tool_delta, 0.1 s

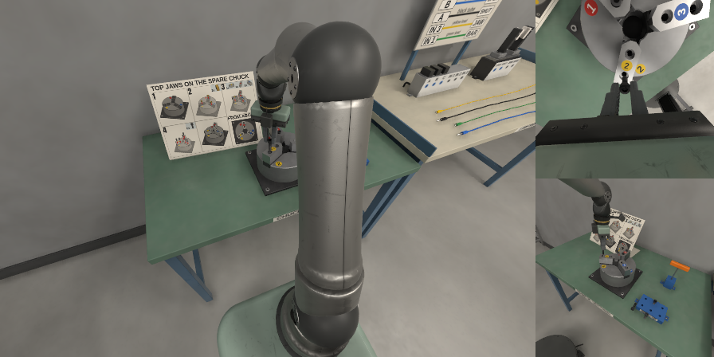R 8 484 577, 0 100 0, 94 0 -33, 15. Camera 1486, 0 77 64, 100 0 0

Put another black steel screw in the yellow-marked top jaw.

R499499507500500500485
